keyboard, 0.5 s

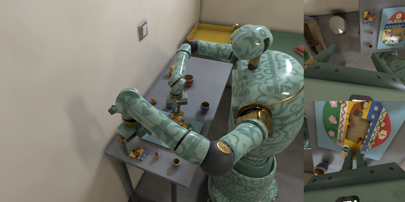R 69 842 799, -1 100 1, -100 -1 -4, 12. L -101 630 455, 0 100 1, 70 -1 72, 110. Base. Camera 939, -5 68 73, 100 8 0

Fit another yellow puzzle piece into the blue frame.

R> a1 f27 s5 q1 x12
